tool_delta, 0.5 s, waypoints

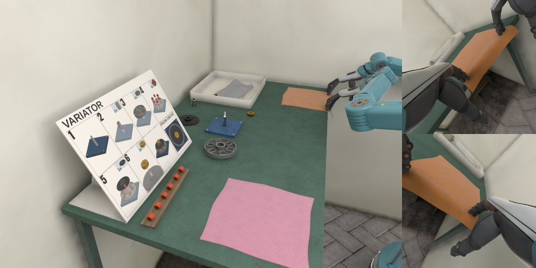R 697 555 1331, -6 100 5, -83 -8 55, 92, tips 16 -4 124, 21 101 126, 4 104 125. L 626 555 1148, -7 100 5, 78 8 -62, 94, tips 15 8 124, 21 -98 125, 4 -105 125. Base. Camera 565, 0 50 86, 100 0 0

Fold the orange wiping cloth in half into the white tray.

R495507504475501498482t499507500i500492500m500491500 L504493503524499497486t500492501i500506500m500503500 B500500500
